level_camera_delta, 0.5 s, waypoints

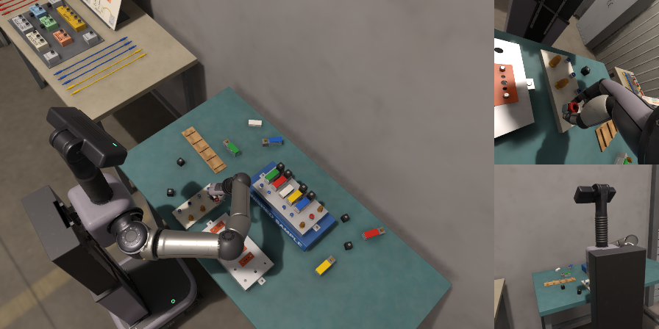R -72 1409 672, 1 100 0, -97 1 25, 8, tips 13 24 104, 13 52 105, 6 37 57, -8 34 51. Base. Camera 2323, 3 86 51, 100 -4 0

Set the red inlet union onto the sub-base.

R579480360500461500492t501514496i502486495m500501497r499501497 B500500500
